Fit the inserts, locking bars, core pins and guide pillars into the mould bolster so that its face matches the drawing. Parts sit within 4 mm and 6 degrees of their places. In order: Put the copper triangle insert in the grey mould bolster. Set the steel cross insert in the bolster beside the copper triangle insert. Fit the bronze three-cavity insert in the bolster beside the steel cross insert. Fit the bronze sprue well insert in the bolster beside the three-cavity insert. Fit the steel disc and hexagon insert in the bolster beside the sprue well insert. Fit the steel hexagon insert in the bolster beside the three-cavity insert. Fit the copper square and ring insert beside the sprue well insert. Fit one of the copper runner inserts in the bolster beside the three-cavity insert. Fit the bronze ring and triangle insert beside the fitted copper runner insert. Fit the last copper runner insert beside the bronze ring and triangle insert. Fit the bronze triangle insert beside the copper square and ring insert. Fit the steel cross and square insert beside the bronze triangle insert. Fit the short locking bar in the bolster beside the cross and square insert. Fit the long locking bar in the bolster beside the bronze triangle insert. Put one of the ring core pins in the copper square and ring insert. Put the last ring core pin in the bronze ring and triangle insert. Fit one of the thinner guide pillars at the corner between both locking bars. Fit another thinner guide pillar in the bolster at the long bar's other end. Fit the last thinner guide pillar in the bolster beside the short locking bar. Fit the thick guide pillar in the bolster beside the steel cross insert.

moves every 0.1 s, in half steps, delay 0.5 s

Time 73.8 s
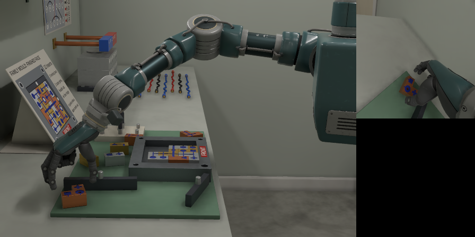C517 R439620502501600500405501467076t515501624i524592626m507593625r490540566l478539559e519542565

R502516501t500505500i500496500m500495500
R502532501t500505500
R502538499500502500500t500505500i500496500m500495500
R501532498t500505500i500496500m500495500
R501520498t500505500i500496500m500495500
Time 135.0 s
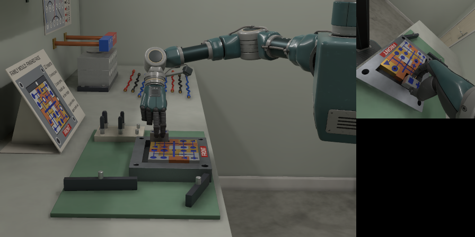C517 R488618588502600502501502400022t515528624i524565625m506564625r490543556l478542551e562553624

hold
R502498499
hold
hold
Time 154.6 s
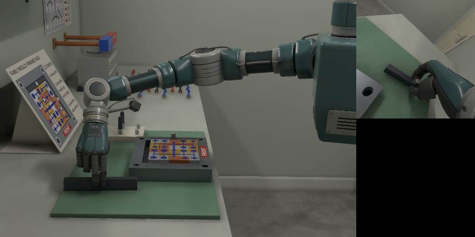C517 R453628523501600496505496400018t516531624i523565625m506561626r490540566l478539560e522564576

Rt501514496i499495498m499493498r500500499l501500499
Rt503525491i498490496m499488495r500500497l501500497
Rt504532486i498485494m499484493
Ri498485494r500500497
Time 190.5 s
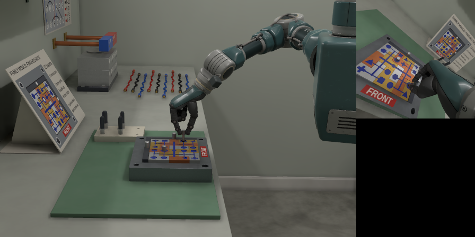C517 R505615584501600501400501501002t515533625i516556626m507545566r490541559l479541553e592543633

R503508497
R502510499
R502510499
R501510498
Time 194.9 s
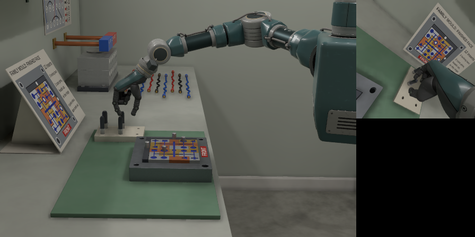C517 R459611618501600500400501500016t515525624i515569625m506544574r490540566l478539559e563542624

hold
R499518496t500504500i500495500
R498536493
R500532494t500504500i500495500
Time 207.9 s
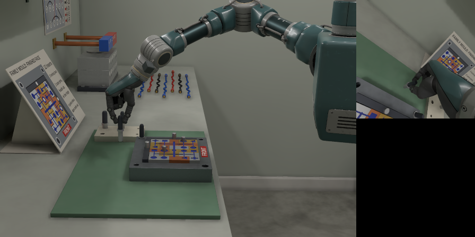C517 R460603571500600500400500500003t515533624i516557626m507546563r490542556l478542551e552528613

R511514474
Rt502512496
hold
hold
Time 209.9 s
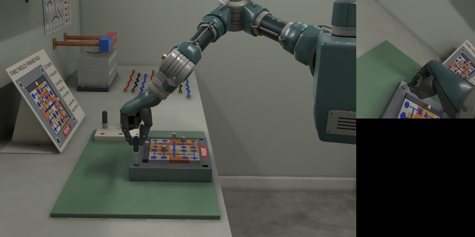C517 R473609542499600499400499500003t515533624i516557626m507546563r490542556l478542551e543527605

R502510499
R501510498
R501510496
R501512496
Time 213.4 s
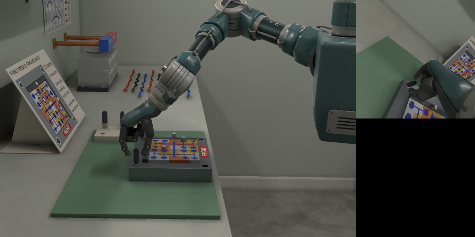C517 R473614541499600499400499500016t515525624i516568626m506543574r490541566l478539559e541530605

R479500613500526500500
R480496611500524500500e529528529
R481498615502524501500
R480498617502526501500
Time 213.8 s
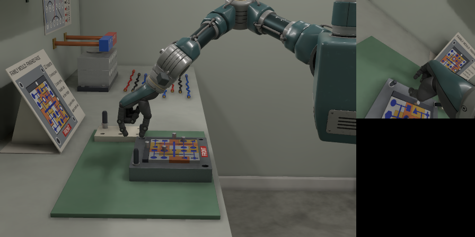C517 R470606556498600500401498511016t515525624i516568626m506544574r490541566l478539559e549526610

R479498614502526501500
R479498613500524500500
R479498613500524500500e499508502
R479498614502526501500
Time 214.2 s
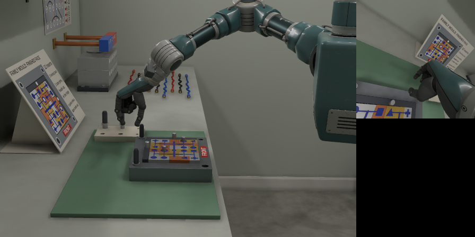C517 R465606580499600500404499528016t515525624i516568626m506544574r490541566l478539559e556530617

R480502611502524501500
R481514605502524501500
R485524585502520501500
R490532551502512501500
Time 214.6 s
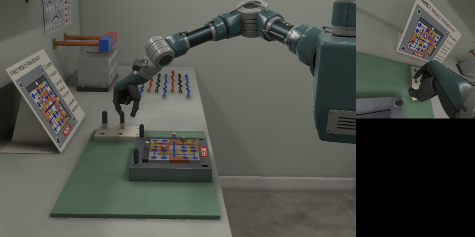C517 R461606608500600500412500547016t515525624i516568626m506544574r490541566l478539559e560534620

R496528522
R501514504
hold
hold
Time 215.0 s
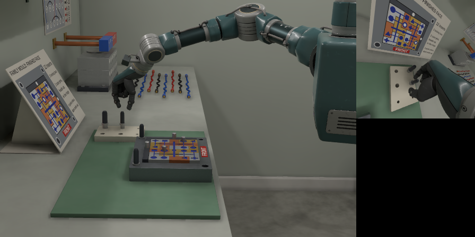C517 R457608628500600500420500560016t515525624i516568626m506544574r490541566l478539559e558537620

R503498497500502500500
hold
R501498496500500500500
hold
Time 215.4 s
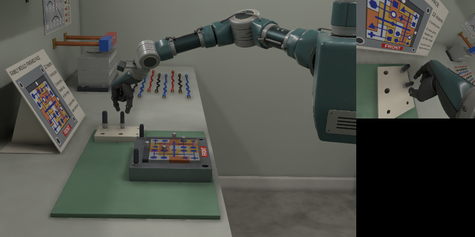C517 R455613636500600501423500564016t515525624i516568626m506544574r490541566l478539559e555541619

hold
R501520498t500504500i500494500e491510495
R498536499499500502500e487518494
R498532499t500504500i500494499e487516494
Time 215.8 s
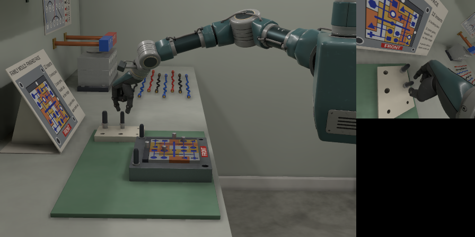C517 R455613636500600501424500565016t515525624i516568626m506544574r490541566l478539559e555541619

Rt499504500i500493499
Ri500494500
Rt500504500i500496500
Rt500504500i500496500
Rt500501500i500498500
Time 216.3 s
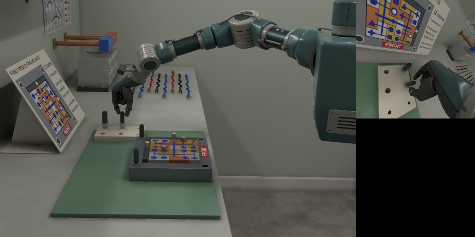C517 R455618636500600500423500564010t515528624i516563626m506544574r490541566l478539559e554543618

Rt501504499i501494498m500500499r500500499
Rt501509497i502489496m500500497r500500497l501500497
Rt501511496i502488495
Ri502490496m500500497r500500497
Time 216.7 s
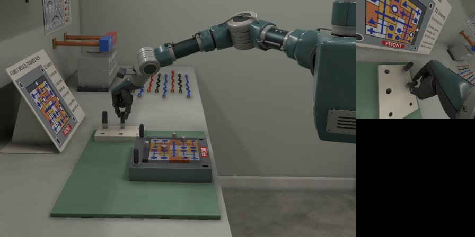C517 R455618636500600500423499564005t515531624i516558626m506544574r490541566l478539559e554543618

Rt501512497i502489497m500500497r500500497l501501498
Rm500500497l501501498
Rm500500497r500500497l500500498
Ri501488496m500500497r499500497l500500498
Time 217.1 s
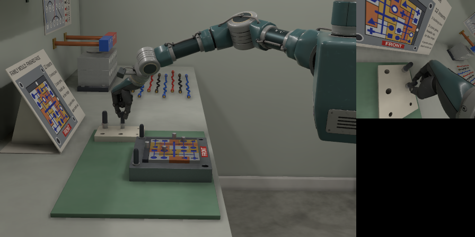C517 R455618636500600500423499564004t515532624i516556625m506544573r490541565l479539559e554543618

hold
Rm500500497r500501497l500501498
hold
R503498497
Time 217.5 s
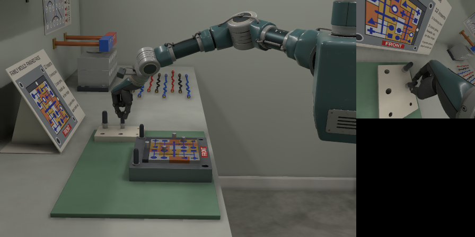C517 R455618636499600500423499564003t515532624i517556626m506544569r491541561l479540555e554543618

Rm500501498r499501499l500501499
hold
hold
R503476497m500500499r500501499
R505452495
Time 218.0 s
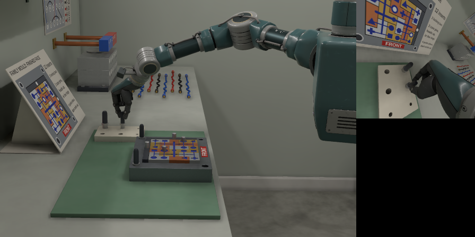C517 R455618636499600500423499564003t515532624i516556626m506544565r490541557l479541552e554543618

R523428484500506500500
R546426469500512500500
R569444455500520500500
R585472447501526498500
R593492441501528498500
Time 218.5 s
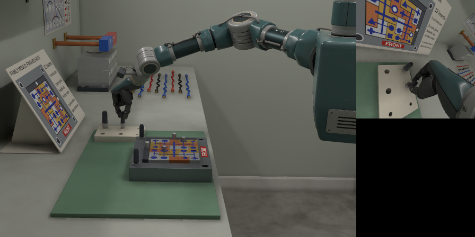C517 R455617636500600500423499564003t515532624i516556626m506545563r490542557l478541552e554542618

R594498439500528500500
R594500439498530499500
R594500439499530498500
R594500439501530498500
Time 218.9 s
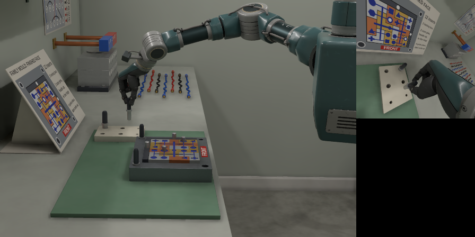C517 R462604631499600501429499570003t515532624i516556626m506545563r490543556l478542551e562535622

R593500441501528498500
R593500441499528498500e521498506
R594502439499530498500e513496504
R593504441501530498500e508498502
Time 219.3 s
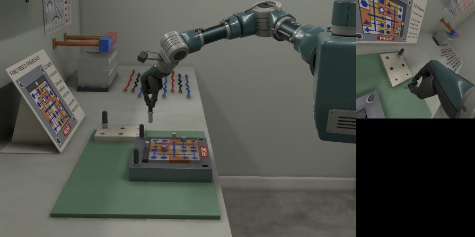C517 R481603620498600501444498583003t515532624i516556626m506545563r490543556l478542551e573534626

R588508445501528498500e502504501
R568514457499520498500e498506499
R545520471499514498500
R521516483
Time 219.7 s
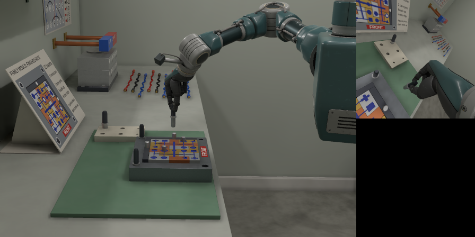C517 R500603608498600501462499593003t515532624i516556626m506545563r490543556l478542551e578534628

R508508492
hold
hold
hold
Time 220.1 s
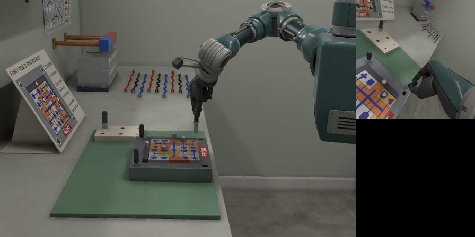C517 R517604598498600501480499598003t515532624i516556626m506545563r490543556l478542551e579534629

hold
R501500498
R501504498504500501500
R502508499
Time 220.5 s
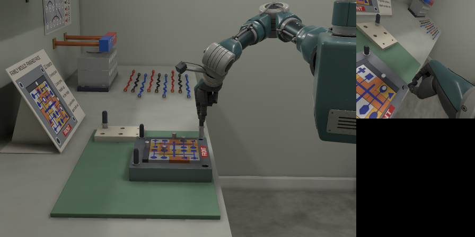C517 R519606596499600501483499598003t515532624i516556626m506545563r490543556l478542551e578535628

R502510499
R502512499
R501510498
R501510496
R501510496
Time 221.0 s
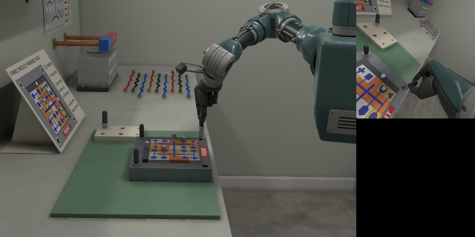C517 R519607596499600502483498598003t515532624i516556626m506545563r490543556l478542551e577535628

R501512496
R501510498
R501510498
R501510498
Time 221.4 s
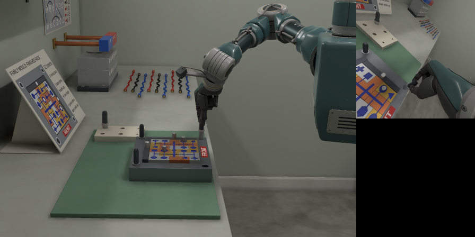C517 R519610596499600502483497598003t515532624i516556626m506545563r490543556l478542551e577536628

R501510496
R503510497
R502512499
R502512499
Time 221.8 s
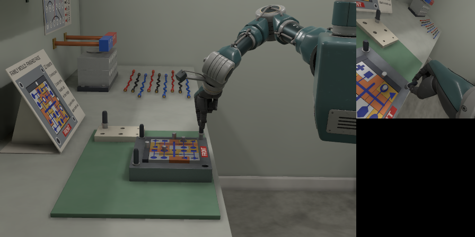C517 R519612596499600502483497598003t515532624i516556626m506545563r490543556l478542551e576537628

R501508498
hold
hold
hold
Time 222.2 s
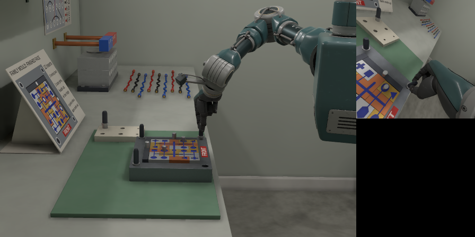C517 R519615596499600502482497598003t515532624i516556626m506545563r490543556l478542551e575538628

hold
hold
hold
hold
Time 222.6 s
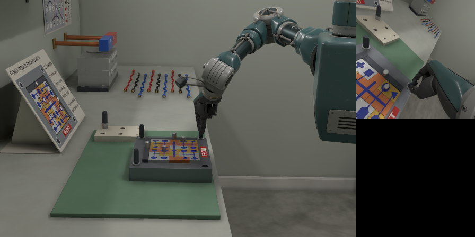C517 R519616596499600502483497598003t515532624i516556626m506545563r490543556l478542551e574539628

R501500498
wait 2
Rt501509497i502491496
Rt500503499i500497499
R501500498t500499500i500501500
Rt500499500i500501500
R501500498t500498500i500502500
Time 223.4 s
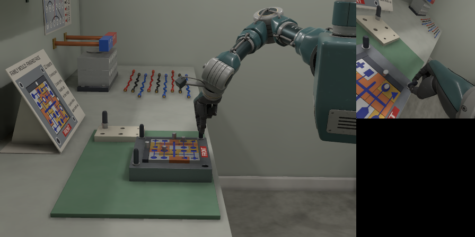C517 R519616596499600502483497598004t515532624i516556626m506545563r490543556l478542551e574539628

Rt500498500i499502500
Rt500495500i499506500m500500501r500500501l500500501
Rt500491500i499512500m500498504r500499502
Rm500499504r500498506l501498505
Rt501496500m500499507r500499504l500499504
Rt501501500
Rm500500503r500500502l500500502
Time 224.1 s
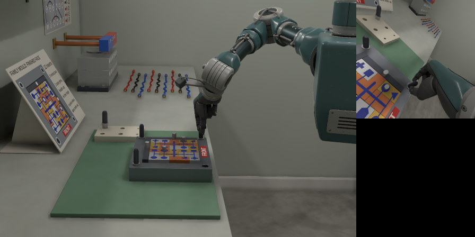C517 R519617596499600502483497598008t514529624i516558626m506545563r490543556l478542551e574539628

Rt500502500m500500502
Rm500500502r500500502
R501496498r500500502l500500502
R502476499m500500502r500500502
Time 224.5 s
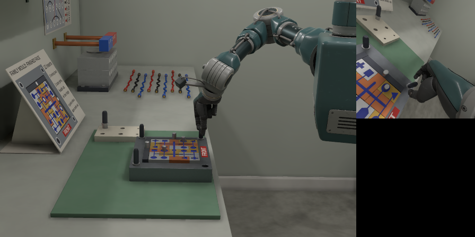C517 R519617596499600502483497598021t515521624i515570626m507543569r490541561l478540556e574539628

R498454499m500500502r500500502e516478502
R470448512500494500500e511476499
R434454529500484500500r500499501l501499501e505478497
R407472545501476498500r500499501e497488497
R394486552500472500500e487494494
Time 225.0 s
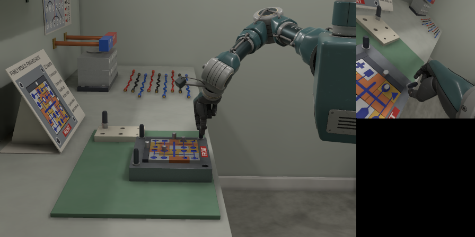C517 R519616596499600502482497598019t515523625i515570626m507543572r490541564l478540558e574539628

R391496555500472500500e475500491
R389498554500470500500e470500490
R389498554499470502500e463502485
R389498554499470502500
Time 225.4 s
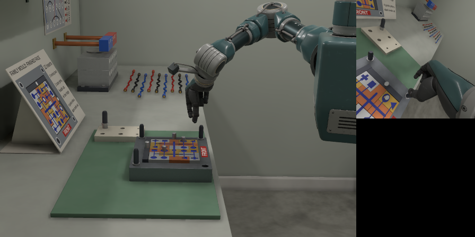C517 R507606602499600502473498596019t515523624i515570626m507543574r490540566l479539560e576534628

R389500554499472502500
R389500554499472502500
R389500554499472502500e436516468
R389500554501470502500
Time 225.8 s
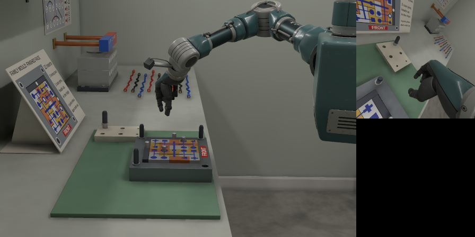C517 R488606612501600501456499590019t515523624i515570626m507543574r490540566l479539560e571534626

R397506550501472502500
R406514547501476502500
R428526536501482502500
R455538521501488502500
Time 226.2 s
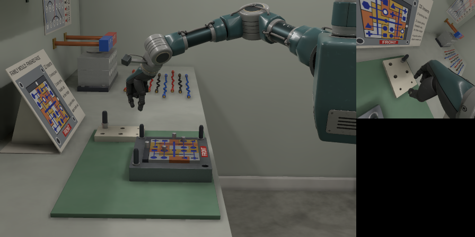C517 R465606624501600500440500580019t515523624i515570626m507543574r490540566l479539560e561536622

R479534507499494502500
R496518501
hold
hold
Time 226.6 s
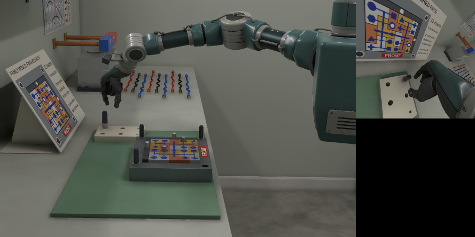C517 R444608634501600500426501567018t515523624i515570626m507543574r490540566l479539560e547542613

hold
hold
hold
hold
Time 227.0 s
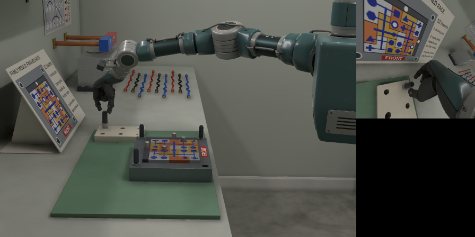C517 R440614637500600499423501564018t515523624i515570626m507543574r490540566l479539560e540549608

R504496495
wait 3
R503518497t500504500i500495500
R504534495502500501500t500505500i500493500
R502530494t500505500
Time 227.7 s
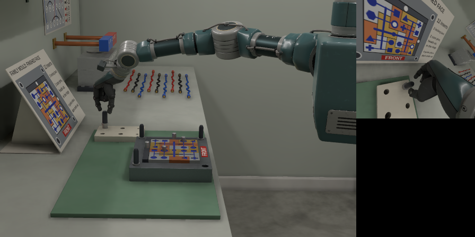C517 R440614636500600500423500564018t515523624i515570626m507543574r490540566l479539560e541549608

Rt500505500i501493500
R503498497t500505500i501493500
Ri501493500
Rt500501500i500496500
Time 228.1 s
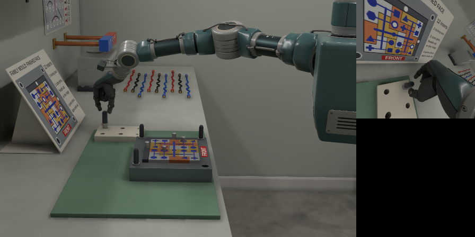C517 R440614636500600500423500564018t515524624i515570626m507543574r490540566l479539560e541549608

Rt500505499i501494498l500500499
Rt500510497i501490496m500500497r500500497l500500498
Rt501513496i502488495l501500497
Rm500500497r500500497
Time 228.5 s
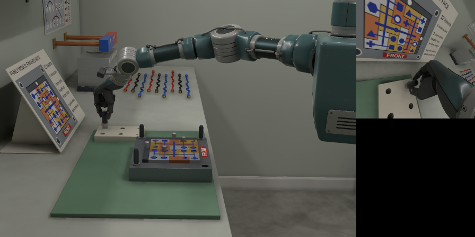C517 R440619636500600500423500564007t515530625i516561626m507543574r490540566l479539560e540551607

Rt501513496i502487496m500500497r500500497l501501497
Rm500500497r500500497
Rm500500497l500500498
Rm500500497r500500497l500500498
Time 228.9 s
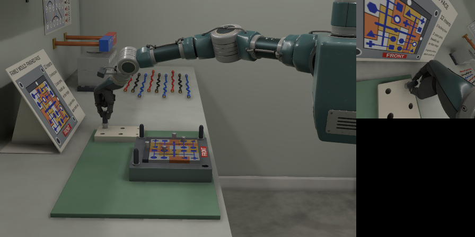C517 R440619636500600500423500564006t515530625i516559626m507543574r490540565l479539559e540551607

hold
R503494497m500500497r500501497l500501498
R503474497
R504450495m500500497l500501498e500476500
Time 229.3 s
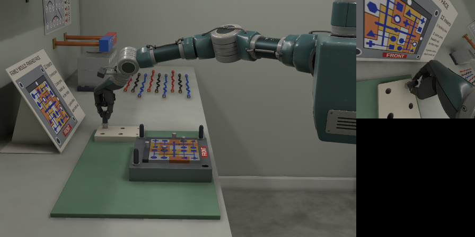C517 R440619636500600500423500564005t515531624i516559626m507544570r490540561l479540555e540551607

R507418491500496500500e509456505
R514398485500492500500m500501498r500501499l500501499e517446513
R529400469500484500500
R543420450500474500500
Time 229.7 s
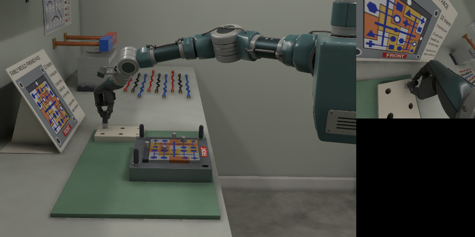C517 R440618636500600500423500564005t515531624i516559626m507544566r490540558l479540553e540551607

R555452434501464498500r499501499
R560476427501460498500
R563494424498458499500
R563498422498456499500e559498533
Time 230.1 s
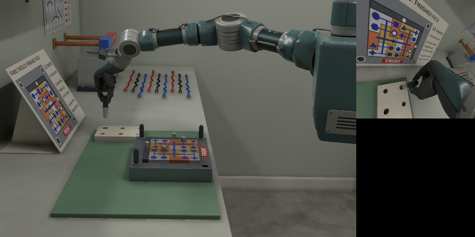C517 R442599633500600500420500560006t515531624i516559626m507545563r490541557l478541551e546540611

R563500422500456500500
R563500422500456500500
R563500422498456499500
R563500424499456498500
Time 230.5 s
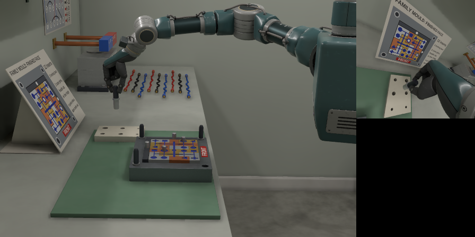C517 R452593622500600501408500540006t515531624i516559626m507545563r490542556l478542551e556536619

R561500423499458498500
R561500423498458499500e532502511
R563500422498458499500e530504510
R563498424500456500500e526508509
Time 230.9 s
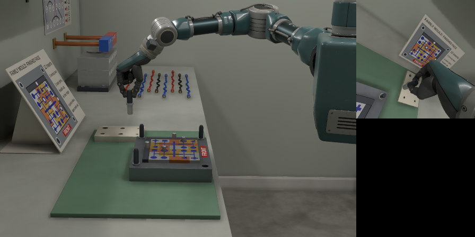C517 R465593607500600501401500510006t515531624i516559626m507545563r490542556l478542551e568536625

R563500424500456500500e525510509
R562500426500458500500
R563498424499458498500
R563498424499458498500
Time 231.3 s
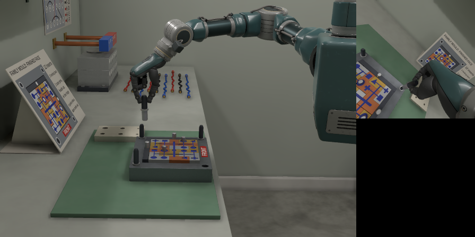C517 R477593592500600500402500480006t515531624i516559626m507545563r490542556l478542551e576537628

R561500423500458500500
R562500426500458500500
R562500426501456498500e494498498
R562500426499456498500e490496497
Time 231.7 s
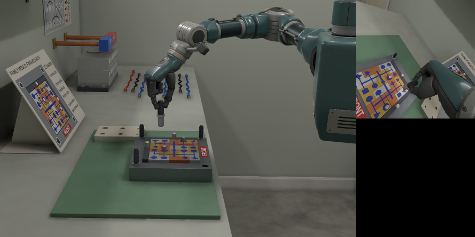C517 R490593577500600501412500452006t515531624i516559626m507545563r490542556l478542551e581538630

R561504423498458499500e485500496
R560512425498460499500e479506494
R553534436500464500500e476512496
R544556448500470500500e474518495
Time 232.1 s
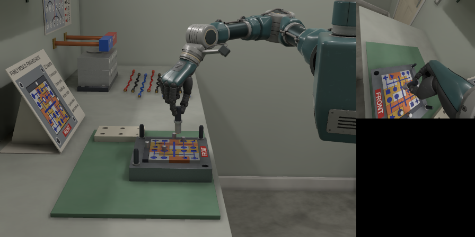C517 R504593560500600501434501425006t515531624i516559626m507545563r490542556l478542551e581540630

R528562466500482500500e480520497
R513552483500492500500e488520499
R505530495e496512499
hold
